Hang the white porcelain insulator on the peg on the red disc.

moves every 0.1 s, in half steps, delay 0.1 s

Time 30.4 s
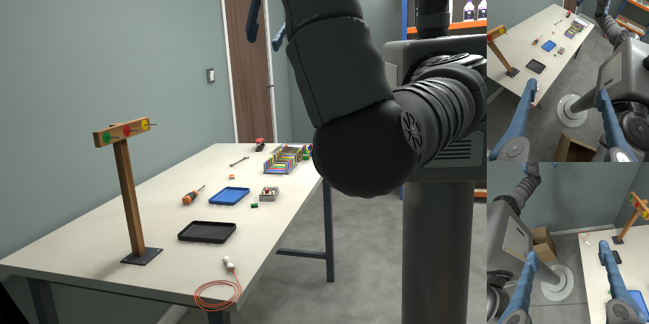C515 R539498538473559424406500533124e579533622 L522492431505565575600492500124e527524346

hold
R493510493502496499500
R481524481504492500500
R466544464506486499500
R454564451509480499500
R446582442509476499500
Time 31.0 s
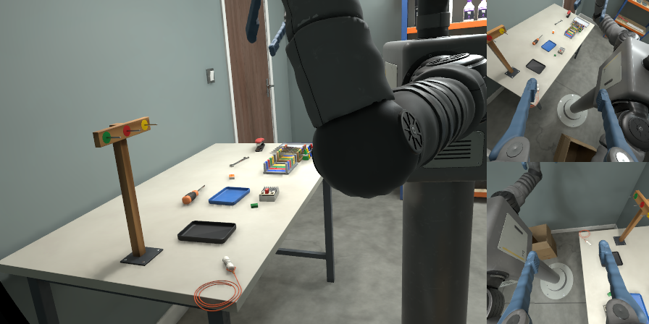C515 R536502535477561424404500529124e576533621 L522492431505566575600492500124e527524346

R440596436509474499460
R439604434511474498460
R439608434512476500460
R440612436512476500460
R440614436510478501460e449544459
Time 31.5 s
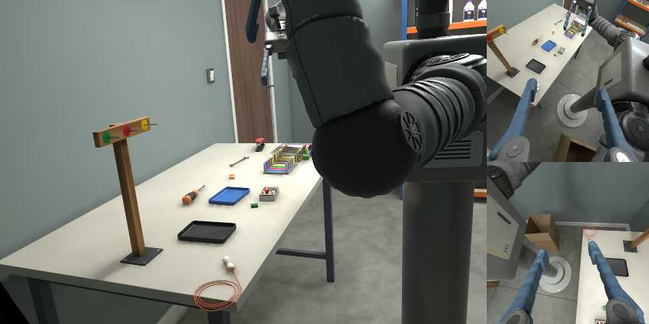C515 R524521522491566425401500511084e565540615 L522492431505566575600492500124e527523346

R441614438510480501460e451546455
R439614439510480501465
R439614439510482501500
R437614440508482502500
R436614441508484502500
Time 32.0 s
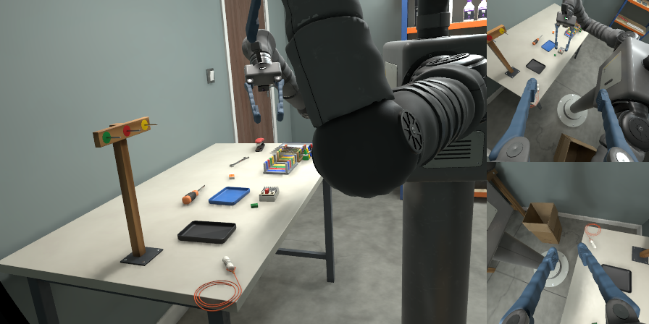C515 R511546508503571430400500495042e553550604 L522492431505566575600492500124e527523346

R434612442507486500500
R433612440507486500500
R433612440507488503500
R433612440507488503500
R433612440507488503500e458532432
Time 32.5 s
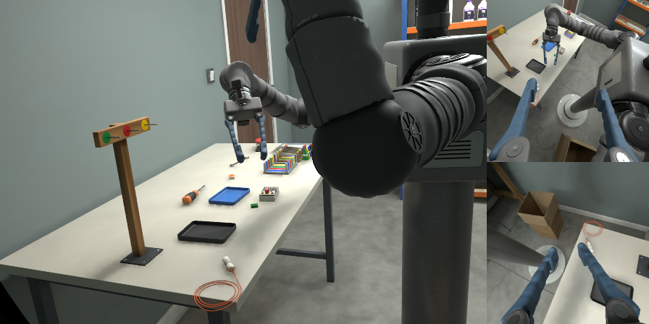C515 R498569497510574434401500485042e545555594 L522492431505566575600492500124e527523346

R433612440507490503500
R432612438507490503500
R436614441507490503500
R440616440507490503500
R449614447507490503500
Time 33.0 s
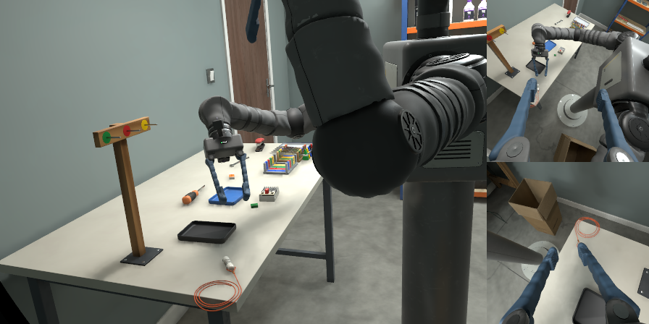C515 R486589486515577437403500477042e538559582 L522492431505566575600492500124e527523346

R461606451504492502500
R472592461504494502500
R484576470504494502500e493526455
R493554481
hold
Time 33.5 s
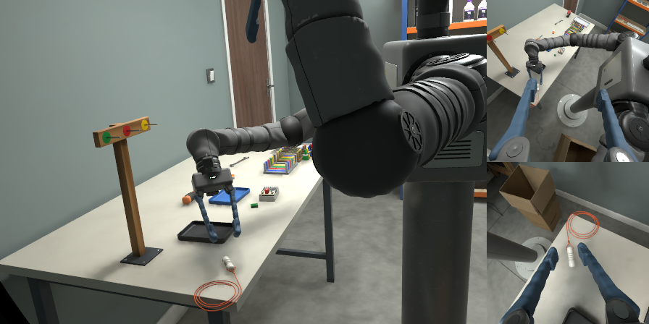C515 R480609477519579441404500471042e533565567 L522492431505566575600492500124e527523346

hold
hold
hold
R500502500
R500514496
R502526492
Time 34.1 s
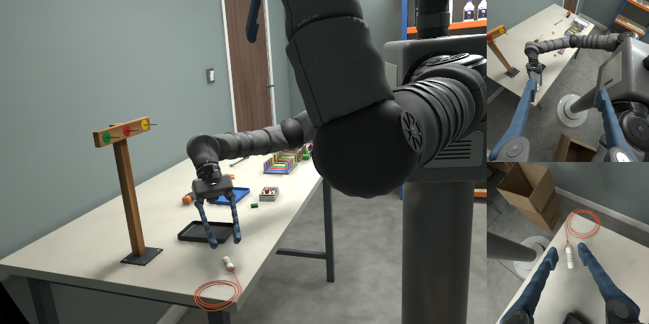C515 R480611476518579441404500471042e533566566 L522492431505565575600492500124e527524346

R505540485
R506550482
R506552482
R504548484
R504540488
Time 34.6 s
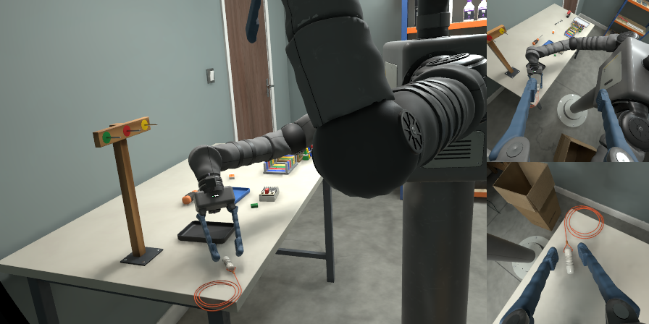C515 R481619473518579441404500470042e534569564 L522492431505565575600492500124e527524346

R504532491
R503520493
hold
hold
R500502500500500500460
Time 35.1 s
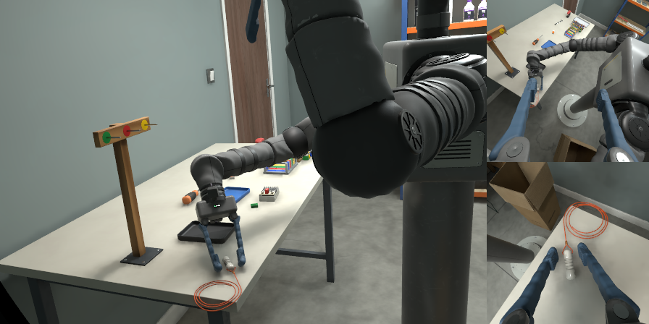C515 R481624472518579441404500471042e535571562 L522492431505565575600492500124e527524346

R500500500500500500460
R500500500500500500460
hold
R500500500500500500462
hold
hold
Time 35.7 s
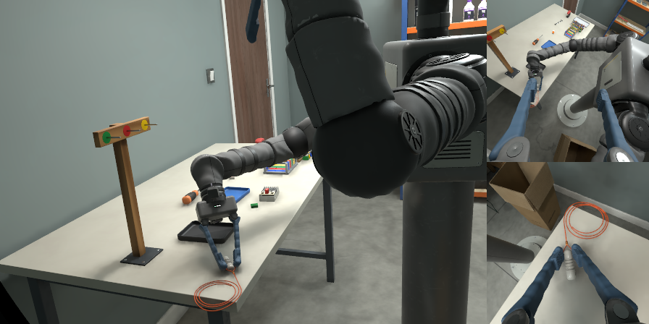C515 R481624472518579441404500471017e535571562 L522492431505565575600492500124e527524346

hold
R500480500499498503500
R500462500500496507500
R498446501502494515500
R498442501504490521500
R497450502504486530500e498482524
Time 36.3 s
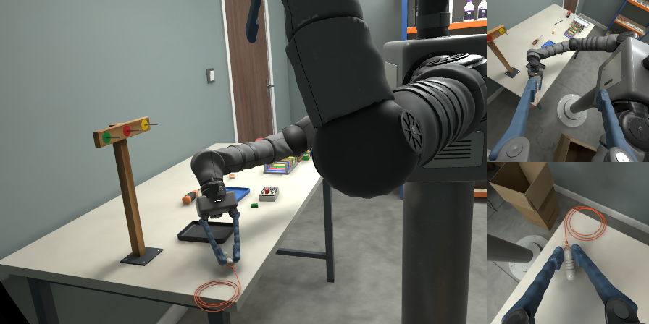C515 R481620472516580442405497469017e534570564 L522492431505565575600492500124e527524346

R497460499507482538500e503486524
R496470500507480542500
R494476501507478545500
R496480500507478545500
R494482501507478545500
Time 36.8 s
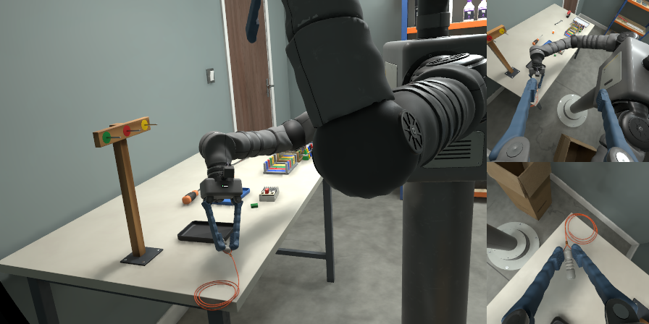C515 R480612472502584446413475458017e535566569 L522492431505565575600492500124e527524346

R496484500507478545500
R493486500507478545500
R494490501507478545500
R493490500508478547500
R491492501508476547500e516508523
